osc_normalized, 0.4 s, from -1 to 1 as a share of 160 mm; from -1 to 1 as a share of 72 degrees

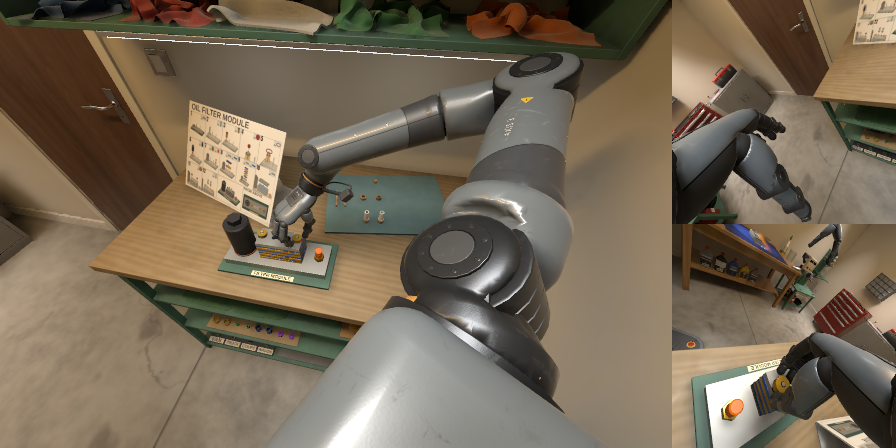R 452 -297 118, 0 1 -100, 32 95 1, 28, tips 17 25 123, 25 69 124, 6 69 124, -13 40 66. L 543 272 254, 0 0 -100, -100 0 0, 96, tips 17 13 122, 29 -106 123, 6 -107 125, -18 -107 121. Base. Head -48 48. Camera 104 -59 625, 45 -50 -74, -74 -67 0

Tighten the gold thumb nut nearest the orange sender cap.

[-0.003, -0.001, -0.002, -0.001, -0.002, 0.005, 0.42, 0.000, 0.000, 0.000, 0.000, 0.000, 0.000, 0.000, 0.000, 0.000, 0.000, 0.000, 0.000, 0.000, 0.000, 0.000, 0.000, 0.000, 0.000, -1.00, 0.000, 0.000, 0.000, 0.000, 0.000, 0.000, 0.000, 0.000, 0.000, 0.000, 0.000, 0.000, 0.000, 0.000, 0.000, 0.000, 0.000]
